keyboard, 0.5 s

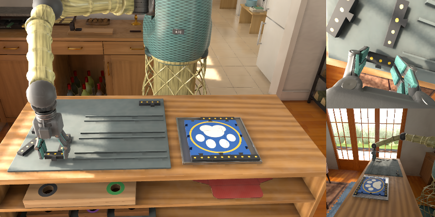R -363 678 776, 0 100 0, 100 0 5, 69. Base. Camera 725, 1 53 85, 100 -2 0

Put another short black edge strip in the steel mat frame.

> d24 r28 w12 q7 x9
